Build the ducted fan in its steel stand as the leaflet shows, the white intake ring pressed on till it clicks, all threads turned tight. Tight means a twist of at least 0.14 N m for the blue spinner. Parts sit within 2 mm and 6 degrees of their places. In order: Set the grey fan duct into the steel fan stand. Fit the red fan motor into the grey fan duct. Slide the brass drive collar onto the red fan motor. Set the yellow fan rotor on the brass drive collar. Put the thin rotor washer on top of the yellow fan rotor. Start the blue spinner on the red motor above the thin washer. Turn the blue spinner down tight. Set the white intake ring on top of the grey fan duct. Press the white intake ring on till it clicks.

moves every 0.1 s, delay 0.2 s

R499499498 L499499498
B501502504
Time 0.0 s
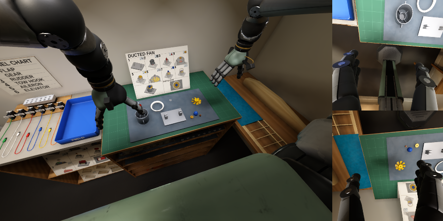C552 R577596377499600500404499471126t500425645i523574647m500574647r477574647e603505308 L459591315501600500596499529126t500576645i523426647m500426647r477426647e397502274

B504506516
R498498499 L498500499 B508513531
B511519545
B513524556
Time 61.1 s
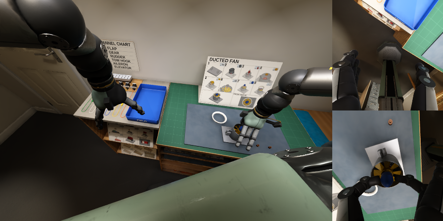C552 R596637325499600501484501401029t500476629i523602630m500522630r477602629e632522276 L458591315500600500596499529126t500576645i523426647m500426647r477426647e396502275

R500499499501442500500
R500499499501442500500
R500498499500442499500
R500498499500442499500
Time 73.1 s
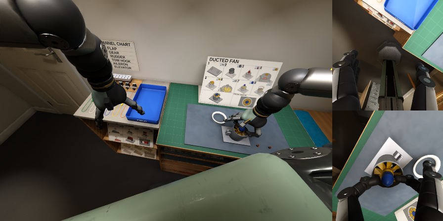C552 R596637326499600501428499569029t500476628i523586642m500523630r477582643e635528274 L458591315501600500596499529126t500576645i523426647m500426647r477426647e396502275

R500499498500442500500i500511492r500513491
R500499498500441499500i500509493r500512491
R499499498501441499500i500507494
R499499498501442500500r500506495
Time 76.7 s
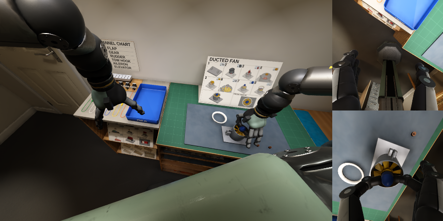C552 R596637325499600501502501400021t500480628i523579645m500518630r477584643e632521275 L458591315501600500596499529126t500576645i523426647m500426647r477426647e396502274

R498499499500557500500
R498499498500558501500
R499498498500558501500
R499498499500559500500
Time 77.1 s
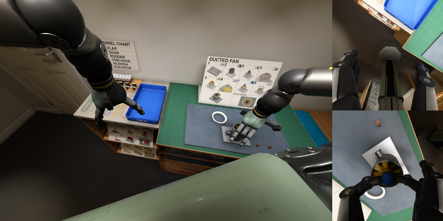C552 R596637325499600501425500434021t500480628i523579645m500518630r477584643e633524275 L458591315501600500596499529126t500576645i523426647m500426647r477426647e396502274

R499499499500559500500
R499499499500558500500
R500499499500558501500
R500499500500558501500
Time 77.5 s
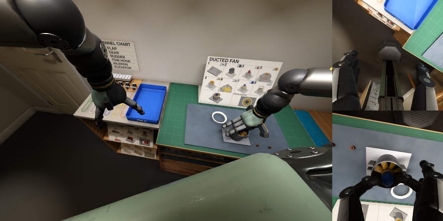C552 R596637325499600501401499517021t500480628i523579645m500518630r477584643e634527274 L458591315501600500596499529126t500576645i523426647m500426647r477426647e396502274

R500498499500559500500
R499498499500558500500
R499499499500558501500
R500499499500557501500
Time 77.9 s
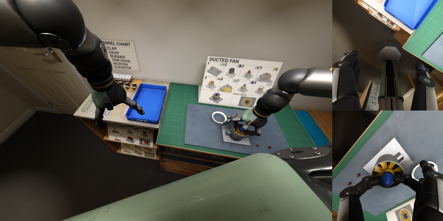C552 R596637326499600501450499586021t500480629i523579645m500518630r477584643e635529274 L458591315501600500596499529126t500576645i523426647m500426647r477426647e396502274

R500499499500548500500
R500499499500537500500t500504498i500499500m500492496r500504498
R500498499500522500500t500501499m500497499r500501499
R500498499500506500500t500499500i500501500m500501500r500499500
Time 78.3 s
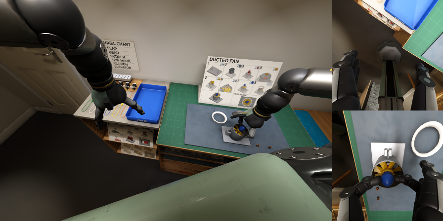C552 R596637326499600501519500598021t500480628i523578645m500518630r477584643e636530274 L458591315501600500596499529126t500576645i523426647m500426647r477426647e396502274

R499499499500487500500i500501500r500499501
R499499498500470500500t500499500m500501500r500497502
R499499498501455499500t500499500
R499499499501446499500t500497500i500504498m500502500r500503499
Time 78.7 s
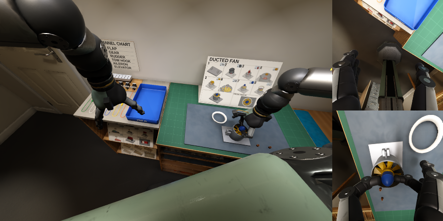C552 R596637326499600500504500600024t500478629i523579645m500520631r477584643e636530274 L458591315501600500596499529126t500576645i523426647m500426647r477426647e396502274

R499499498500443500500t500497500m500503499r500505497
R499499498500442500500t500497500
R499499499500442500500t500499500i500509495m500501500r500508495
R499499498500442499500i500513492r500510493
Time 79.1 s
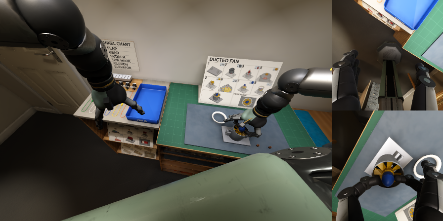C552 R596637326499600501428499570029t500476628i523582643m500522630r477586642e635528274 L458591315501600500596499529126t500576645i523426647m500426647r477426647e397502274

R499499498501442499500i500513491r500507495
R499499498501442500500i500512491r500510492
R500499498500442500500i500509493r500508493
R500499498500442499500
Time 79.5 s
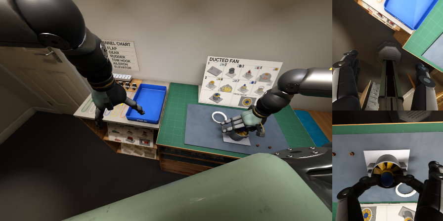C552 R596637325499600501401499489030t500475628i523596634m500522630r477595636e634526274 L458591315501600500596499529126t500576645i523426647m500426647r477426647e397502274

R500499499500441499500i500503497r500505496
R500499499500442500500
R500498499500442500500i500501499
R500498498501442499500
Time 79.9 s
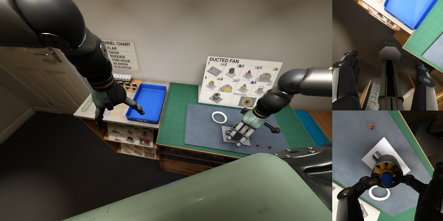C552 R596637325499600500445500416030t500475628i523601630m500522630r477602629e633524275 L458591315500600500596499529126t500576645i523426647m500426647r477426647e397502274

R500499498501442500500
R500499499500442500500
R500499499500442499500
R500499499501441500500
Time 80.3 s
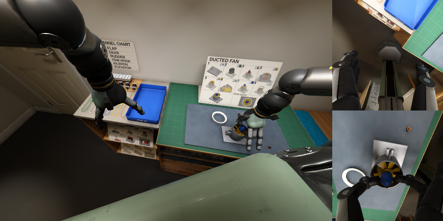C552 R596637325499600500529501404030t500475628i523603629m500522630r477603629e632521276 L458591315500600500596499529126t500576645i523426647m500426647r477426647e397502275

R500499499501442500500
R500499499500442499500
R499499499500442499500e495493507
R499499499500444500500t500502500m500499500
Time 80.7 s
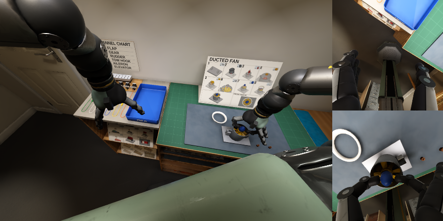C552 R596637326499600500593501462030t500475628i523603629m500522630r477603629e630518277 L458591315500600500596499529126t500576645i523426647m500426647r477426647e397502274

R499498499500452500500t500505500m500495500
R500499499501463500500t500509500m500492500
R500499499501479500500t500511500m500490500
Rt500500499i500499501m500498498
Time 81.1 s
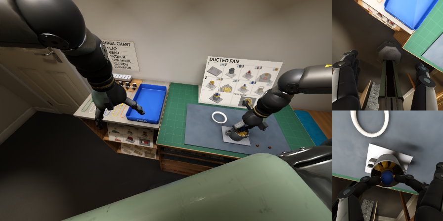C552 R596637326499600501595501532024t500478629i523603629m500520631r477603629e629515278 L458591315501600500596499529126t500576645i523426647m500426647r477426647e397502274

Rt500501498i500494505m500494496r500497503
Rt500503496m500490493r500493506
Ri500494505m500491495r500493506
R499499499500500500500t500507497i500494505m500490496r500493505
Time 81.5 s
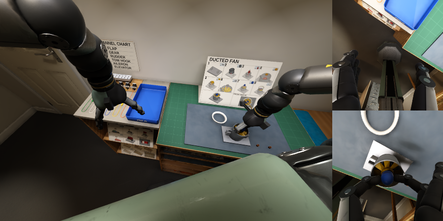C552 R596637326499600501593501538022t500479629i523599632m500518630r477600631e628515278 L459591315500600500596499529126t500576645i523426647m500426647r477426647e397502275

Ri500494505r500493505
R499498498500507500500i500493505r500493505
R499498498500521500500i500493504r500493504
R500499498500535500500r500493504
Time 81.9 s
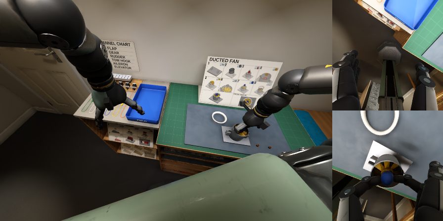C552 R596637326499600501594501534022t500479628i523592638m500518630r477592638e629515278 L458591315501600500596499529126t500576645i523426647m500426647r477426647e397502274

R500499498500546500500i500495503r500495503
R499499499500552500500i500493504r500494503
R499499498500555501500
R499499498500556501500
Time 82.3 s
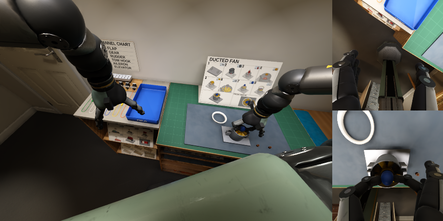C552 R596637325499600500596501471021t500479628i523585642m500518630r477585642e630518277 L458591315501600500596499529126t500576645i523426647m500426647r477426647e397502274

R499499498500555500500i500497501r500496502
R499499499500555500500
R499499499500555500500
R499499498500554500500i500498501r500498501
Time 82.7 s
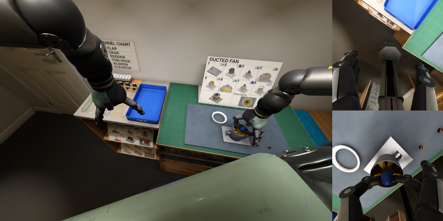C552 R596637325499600501542501409021t500479628i523580644m500518630r477580644e632520276 L458591315501600500596499529126t500576645i523426647m500426647r477426647e396502274

R499499498500555500500
R499499498500556501500
R499499499500556501500
R499499499499556500500
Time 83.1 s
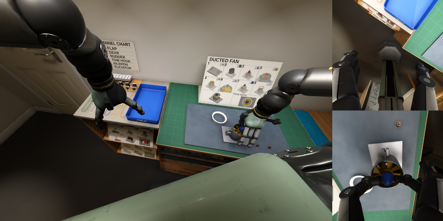C552 R596637325499600501462501408021t500479629i523578645m500518630r477578645e633523275 L458591315501600500596499529126t500576645i523426647m500426647r477426647e397502274

R499499499499555500500
R499499499500555500500
R499499498500555500500
R499499498500555500500
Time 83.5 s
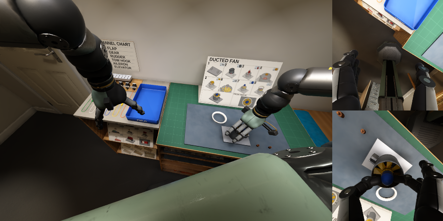C552 R596637326499600501406499467021t500479629i523578645m500518630r477578645e634526275 L458591315501600500596499529126t500576645i523426647m500426647r477426647e396502274

R499499499500555500500
R499499499500555500500
R500499499500555500500
R500499499500550500500
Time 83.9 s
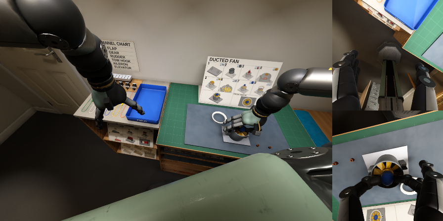C552 R596637326499600500412499548021t500479629i523578645m500518630r477578645e635528274 L458591315501600500596499529126t500576645i523426647m500426647r477426647e396502274

R500499499500541500500
R499499499501528500500t500503499m500495498
R499499498501513500500t500499500m500499500
R499499498500497500500m500501500
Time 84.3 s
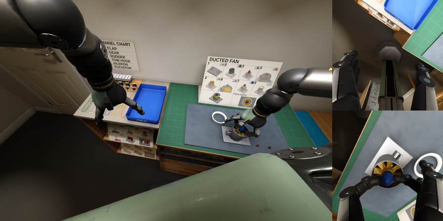C552 R596637326499600501456499590022t500479629i523578645m500518630r477578645e635529274 L458591315501600500596499529126t500576645i523426647m500426647r477426647e396502274

R499499498500481500500t500499500
R499499499500467500500t500499500m500501500
R499499499500458499500t500498500
R499499499500453499500t500497500m500502500
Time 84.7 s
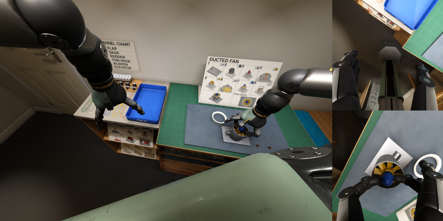C552 R596637326499600501435499576025t500478629i523578645m500520631r477578645e635528274 L458591315501600500596499529126t500576645i523426647m500426647r477426647e396502274

R499499498500451500500
R500499498501450500500
R500499498501450500500
R500499498500454500500t500505500i500525484m500496500r500525484
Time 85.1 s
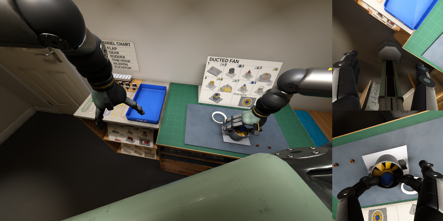C552 R596637325499600501401499513029t500475629i523578645m500522631r477578645e634527274 L458591315501600500596499529126t500576645i523426647m500426647r477426647e396502274

R500499499500463499500t500509500m500492500
R499499499500476499500t500512500m500490500
R499498499500489500500t500502499i500506495m500498498r500507494
Rt500502497i500499501m500493495r500498501
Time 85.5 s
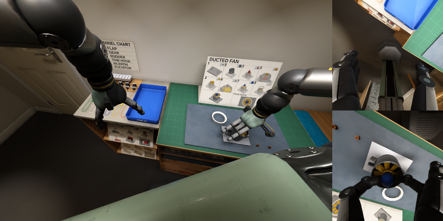C552 R596637325499600501409500459022t500480630i523600631m500519632r477600631e634525275 L458591315500600500596499529126t500576645i523426647m500426647r477426647e396502275

Rt500504496i500494505m500489492r500494505
Ri500493505m500490494r500494505
Rt500506497i500493505m500490495r500494505
Ri500494505m500490496r500494505
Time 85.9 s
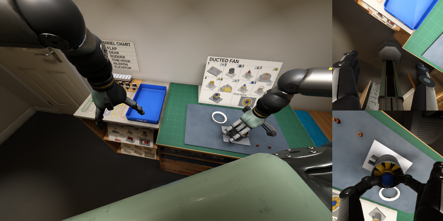C552 R596637325499600501410499457021t500479628i523597634m500518630r477597634e634525275 L458591315500600500596499529126t500576645i523426647m500426647r477426647e396502274

Rt500508497i500493504m500488495r500493505
R499500499500504500500t500512494i500493504m500482490r500493504
R499501499500509500500i500494504m500481490r500496502
R499502499500511500500t500513493i500493504m500480489r500496502
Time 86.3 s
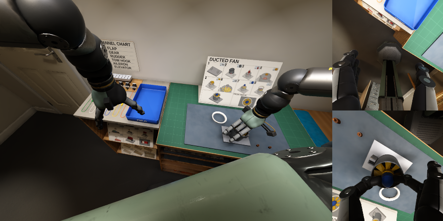C552 R596637326499600500409499459021t500480629i523588640m500518630r477589640e634525275 L458591315501600500596499529126t500576645i523426647m500426647r477426647e396502274

R500502499500512500500i500493504r500494503
R500502499500512500500i500496502r500493504
R499502499500512500500i500497501r500494503
R499502499500512500500i500497501r500495502
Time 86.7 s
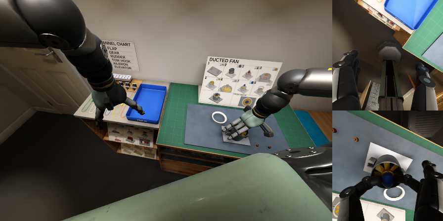C552 R596638326499600501403499475021t500480628i523581644m500518630r477583643e634526275 L459591315501600500596499529126t500576645i523426647m500426647r477426647e397502275

R500502499500512500500
R500502499500512500500
R500502499500512500500
R500502499500512500500
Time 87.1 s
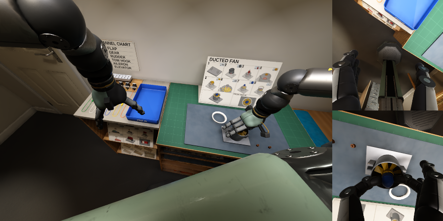C552 R596638326499600501400499493021t500480628i523579645m500518630r477578645e634526275 L459591315501600500596499529126t500576645i523426647m500426647r477426647e397502275

R500502499500512500500
R500502500500512500500
R500502500500512500500
R500502499500512500500
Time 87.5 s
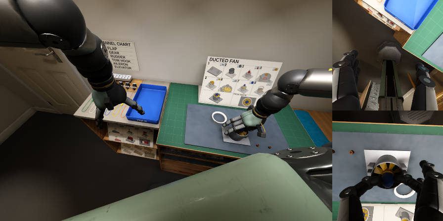C552 R596638326499600501401499510021t500480628i523579645m500518630r477578645e635527275 L459591315501600500596499529126t500576645i523426647m500426647r477426647e397502275

R500502499500512500500
R500501500500510500500
R500501500500506499500
R500501500500505499500
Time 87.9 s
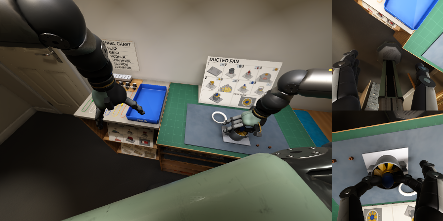C552 R596638326499600501403498525021t500480628i523579645m500518630r477578645e635527275 L459591315501600500596499529126t500576645i523426647m500426647r477426647e397502275

R500501500500505500500
R500501500500505500500
R500501500500505500500
R501500500500507500500i500499501m500481491
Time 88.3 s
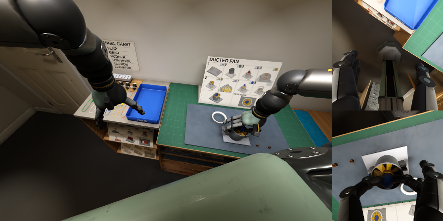C552 R596638326499600501405499532020t500480629i523579645m500518629r477578645e635528275 L459591315501600500596499529126t500576645i523426647m500426647r477426647e397502275

R501500501500510500500
R501500501500509500500
R501500500500506500500
R500500500500505500500
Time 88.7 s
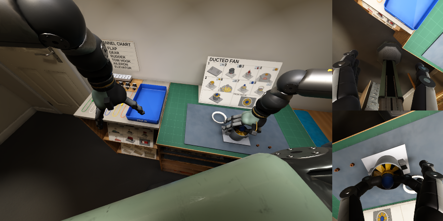C552 R596638326499600501409499542019t500480628i523578645m500517630r477578645e635528275 L459591315501600500596499529126t500576645i523426647m500426647r477426647e397502275

R500500500500505499500
R500500500500504499500
R500500500500505500500
R501500500501508500500
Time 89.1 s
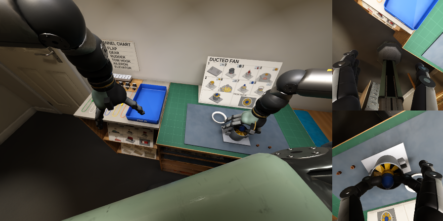C552 R595638326499600500412499548019t500481628i523578646m500517630r477578645e635528275 L459591315501600500596499529126t500576645i523426647m500426647r477426647e397502275

R501500500501510500500
R500500500500509500500
R500500499500507500500
R501500499500505499500
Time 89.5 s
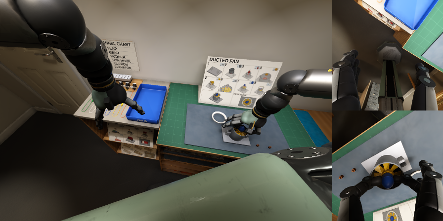C552 R596638326499600501418498557019t500481628i523578646m500518630r477578645e635528275 L459591315501600500596499529126t500576645i523426647m500426647r477426647e397502275

R500499499500500500500
R499499499
hold
hold
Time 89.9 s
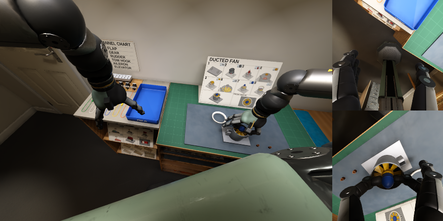C552 R595638326498600501419498559019t500481628i523578646m500518630r477578645e635528274 L459591315501600500596499529126t500576645i523426647m500426647r477426647e397502275

hold
Rt500511494m500484492
Rt500505498m500493497
Rt500499500m500499500
R500499499500499500500m500501500
R500499499500500500500t500499500
R499498499m500499500
R499488499t500499500m500500499
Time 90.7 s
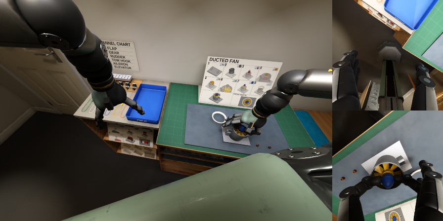C552 R595638326498600501419498558022t500479629i523578646m500519631r477578645e635528274 L458591315501600500596499529126t500576645i523426647m500426647r477426647e397502275

R499478498t500495500i500502499m500504500r500502499
R499482498t500491500i500513493m500509499r500512494
Rt500489500i500514492m500511500r500517491
R500499499t500492500i500514492m500508500
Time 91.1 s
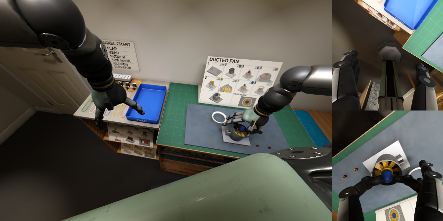C552 R595632325499600501419498559026t500477629i523579645m500521630r477579644e634525272 L458591315500600500596499529126t500576645i523426647m500426647r477426647e396502274

Rt500495501i500512492r500512491
Rt500498500i500510492
Rr500507494
Rt500498503i500502498m500502503r500505496
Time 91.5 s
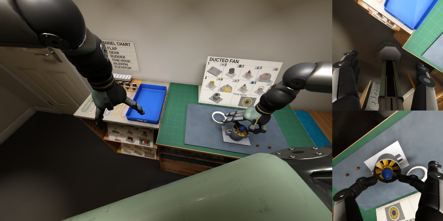C552 R595632325498600501419498559044t500468629i523596635m500530630r477596635e634525272 L458591315500600500596499529126t500576645i523426647m500426647r477426647e396502274

Rt500490511i500496503m500511510r500498501
Rt500476517i500487508m500527516r500486509
Rt500463514i500486509m500533514r500480513
Rt500467507i500484508m500528507r500480511
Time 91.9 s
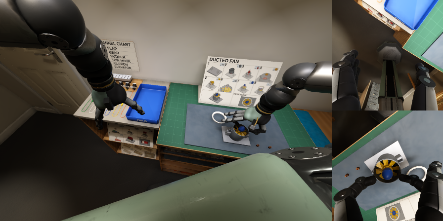C552 R595632325498600501419498559056t500463635i523594637m500537637r477597634e634525272 L458591315501600500596499529126t500576645i523426647m500426647r477426647e397502275

Rt500478501i500491503r500486507
Rt500489498m500510499
Rt500496499
Ri500501498
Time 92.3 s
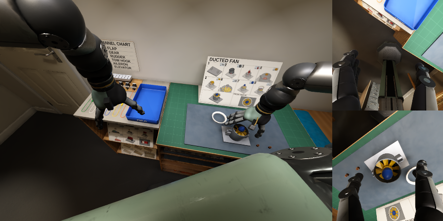C552 R595632325498600501419498559125t500427646i523574648m500569647r477576646e634525272 L458591315501600500596499529126t500576645i523426647m500426647r477426647e396502274

R499494499t500503500i500497499m500495500r500496500
R499486499t500507500i500493500m500491500r500492500
R497480504500499500500t500510500i500491500m500489500r500490500
R493479513500498500500t500511500i500490500m500489500r500490500
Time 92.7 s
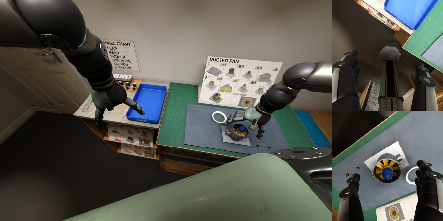C552 R595630326498600501419498559126t500426645i523572647m500571647r477572647e634523271 L458591315500600500596499529126t500576645i523426647m500426647r477426647e396502274

R490486519500497500500t500509500i500490500m500496500r500490500
R490497520500497500500t500507500i500496500m500496500r500496500
R491505518500497500500i500496500m500497500r500496500
R491507516500497499500t500497500i500499500m500498500r500499500
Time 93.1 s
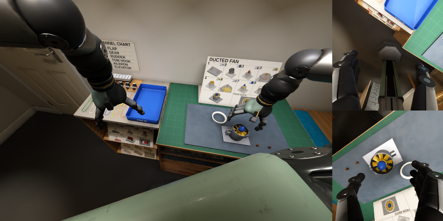C552 R593624332498600501417498556105t500438646i523560647m500560647r477560647e634528277 L458591315501600500596499529126t500576645i523426647m500426647r477426647e397502275

R491506515500497499500t500505501i500494500m500494500r500495500e501529522
R492506515500497500500t500499499i500499500m500499500r500499500e497520521
R493508515t500502499r500501500e493501519
R493511515501497500500t500508500i500497500m500497500r500496500e487486521
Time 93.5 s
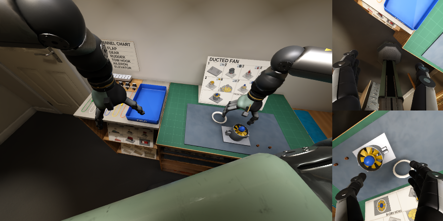C552 R589627340499600500415499552099t500440646i523556647m500556647r477556647e634538286 L458591315500600500596500529126t500576645i523426647m500426647r477426647e396502274

R492512515501496499500t500501500i500501500m500501500r500500499e483476523
R491512515500497500500e480474524
R491512515500497500500t500497499r500502500e479478524
R491518518501497500500e478487527
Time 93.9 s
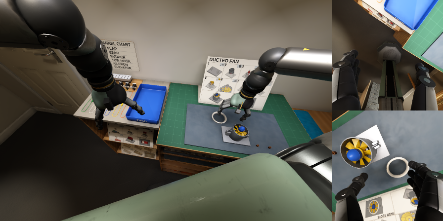C552 R586632347500600500413500548094t500444646i523555647m500555647r477555647e627530295 L458591315500600500596499529126t500576645i523426647m500426647r477426647e396502274

R491525520501497500500
R493525514500497500500
R496520506
R499510500
